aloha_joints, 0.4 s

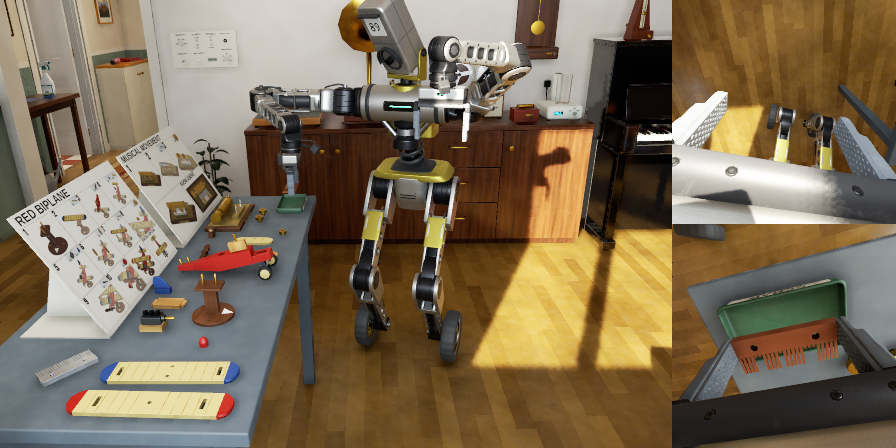R joints 102 77 -110 127 -93 82 -59, 335 -303 67, 0 0 -100, 95 32 0, 99. L joints 128 30 -115 68 -59 98 -147, 512 214 305, 0 0 -100, 0 -100 0, 110. Torso joints 311. Base. Camera 1874 476 612, -86 -35 -37, -37 93 -3
[2.231, 0.525, -2.007, 1.193, -1.025, 1.717, -2.559, 1.00, 1.785, 1.343, -1.916, 2.221, -1.620, 1.433, -1.022, 0.90, 0.311, 0.000, 0.000, 0.000]

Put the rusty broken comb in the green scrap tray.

[2.231, 0.526, -2.007, 1.193, -1.025, 1.716, -2.559, 1.00, 1.772, 1.341, -1.921, 2.227, -1.631, 1.421, -1.014, 0.73, 0.311, 0.000, 0.000, 0.000]
